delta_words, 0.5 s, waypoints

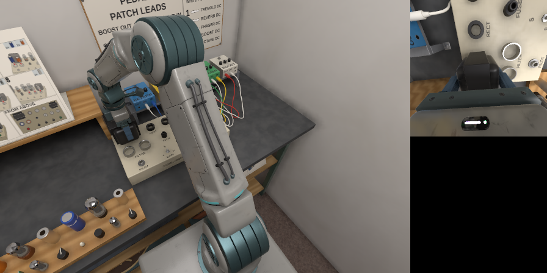R -297 559 513, 0 100 0, 52 0 -85, 76. Base. Head -30 50. Camera 665, 0 76 65, 100 0 0

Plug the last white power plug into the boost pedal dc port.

R right 6 up 1 away 22 ccw 1 close 10 B500500500
